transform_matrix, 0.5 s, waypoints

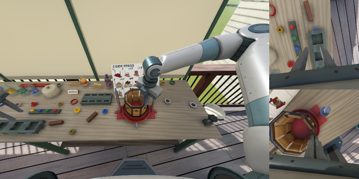R 454 -71 206, 2 2 -100, -71 -70 -3, 3. L 420 726 157, 0 0 -100, -100 0 0, 43. Base. Head -1 46. Camera 135 1 664, 69 -1 -72, -2 -100 0
right matrix: 0.704 -0.710 0.021 0.454 -0.710 -0.704 0.023 -0.071 -0.001 -0.031 -1.000 0.206; gripper: 0.003
left matrix: 0.003 -1.000 0.000 0.420 -1.000 -0.003 -0.003 0.726 0.003 0.000 -1.000 0.157; gripper: 0.043
base: 0.000 0.000 0.000
head: -0.019 0.804

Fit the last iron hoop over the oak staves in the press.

right matrix: 0.704 -0.709 0.030 0.455 -0.710 -0.704 0.031 -0.071 -0.001 -0.043 -0.999 0.202; gripper: 0.000
